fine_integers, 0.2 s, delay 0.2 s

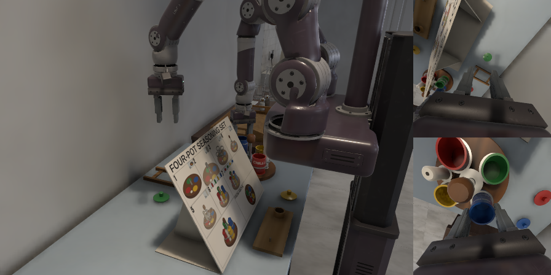R 326 -286 114, 0 0 -100, 80 60 0, 53. L 429 121 310, -1 0 -100, 93 37 -1, 38. Base. Camera -21 843 582, 38 -85 -37, -91 -41 1
32622,-28640,11425,-14077,-28025,-6,5345,42913,12105,30951,-17558,-26015,81,3780,0,0,0

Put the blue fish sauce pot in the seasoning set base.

32657,-28656,8689,-14080,-28036,36,4871,42945,12098,30956,-17565,-26025,80,3780,-18,3,1
